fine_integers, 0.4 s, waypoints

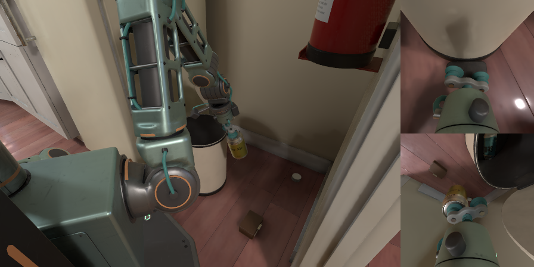R 352 -469 379, 4 -30 -95, 99 13 1, 0. L 431 -271 14, 20 -69 -69, -98 -20 -8, 40. Camera -238 -254 869, 77 -14 -62, -23 -97 -5
35151,-46901,37892,19122,21739,-2880,0,43105,-27083,1383,19518,-16391,8980,4000

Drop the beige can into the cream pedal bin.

40336,-41513,44341,18431,21819,-3253,0,43155,-27003,691,19579,-16259,8933,4000
